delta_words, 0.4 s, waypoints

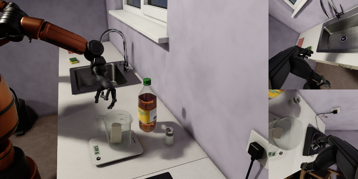R -140 432 718, -33 88 -35, 85 12 -51, 53, tips 12 7 104, 20 72 105, 5 71 105, -8 34 56. L -642 311 1343, 0 100 0, -37 0 -93, 81, tips 13 10 103, 18 -89 104, 3 -89 105, -11 -90 102. Camera 681, -2 46 89, 100 4 0

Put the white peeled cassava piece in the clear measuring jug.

R left 14 up 15 near 6 tipaway 0 close 1t500500500i500500500m500500500r500500500 L right 0
